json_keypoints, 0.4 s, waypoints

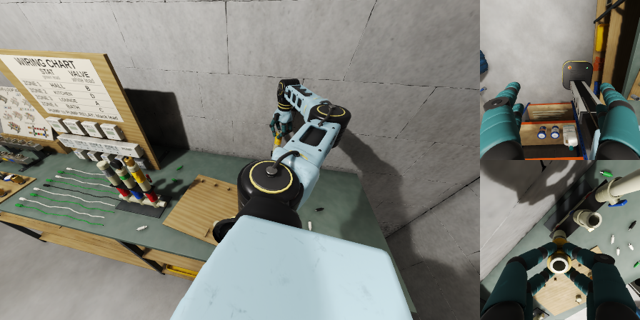R 63 -777 267, 0 -1 -100, -78 63 0, 7, tips 19 -12 130, 19 11 130, -19 10 130, -19 -12 130. L 291 258 446, 0 0 -100, 0 -100 0, 112, tips 19 66 131, 19 -66 131, -19 -66 131, -19 66 131. Base. Head -74 43. Camera 73 -82 712, 20 -71 -68, -96 -27 0
{"right": {"points": [63.5, -775.5, 387.2, 73.8, -785.1, 267.3, 52.9, -768.0, 267.2], "thumb": [19.4, -11.8, 129.7], "index": [18.6, 11.5, 129.6], "middle": [-18.6, 10.2, 129.7], "ring": [-18.6, -11.8, 129.8]}, "left": {"points": [291.1, 258.3, 566.3, 291.0, 192.6, 446.3, 290.8, 324.3, 446.4], "thumb": [18.6, 66.1, 131.0], "index": [18.6, -66.1, 131.0], "middle": [-18.6, -66.1, 131.0], "ring": [-18.6, 66.1, 131.0]}, "base": [0.0, 0.0, 0.000], "head": [-1.300, 0.747]}

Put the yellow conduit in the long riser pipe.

{"right": {"points": [63.6, -775.6, 371.3, 71.4, -783.0, 251.4, 55.9, -770.4, 251.2], "thumb": [18.7, -3.8, 126.6], "index": [18.6, -0.8, 123.7], "middle": [-18.6, -1.9, 123.9], "ring": [-18.6, 0.6, 123.8]}, "left": {"points": [291.2, 258.5, 566.2, 291.0, 192.7, 446.2, 290.9, 324.4, 446.3]}, "base": [-0.1, 0.0, 0.000], "head": [-1.297, 0.747]}
